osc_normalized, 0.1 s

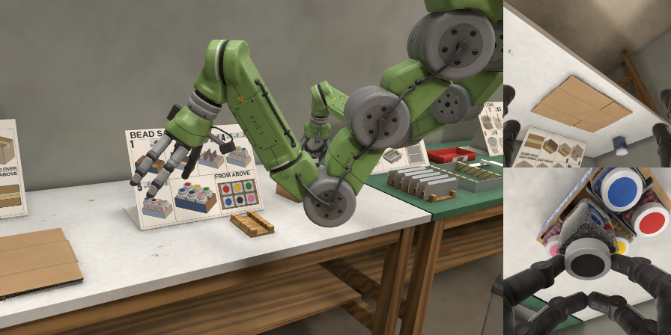R 657 -355 155, 23 -31 -92, 81 59 1, 36, tips 19 -25 147, 18 27 147, -18 7 141, -18 -7 141. L 477 486 302, 39 25 -89, -41 91 8, 126, tips 18 74 147, 18 -74 147, -18 -74 147, -18 74 147. Base. Camera -175 1023 594, 60 -74 -30, -76 -64 7

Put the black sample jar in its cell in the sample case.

[0.001, 0.002, -0.055, 0.000, 0.000, 0.000, 0.66, 0.000, -0.006, 0.006, 0.000, 0.013, 0.006, 0.000, 0.012, 0.006, 0.000, -0.011, 0.001, 0.000, 0.000, 0.000, 0.000, 0.000, 0.000, -1.00, 0.000, 0.000, 0.000, 0.000, 0.000, 0.000, 0.000, 0.000, 0.000, 0.000, 0.000, 0.000, 0.000, 0.000, 0.000]
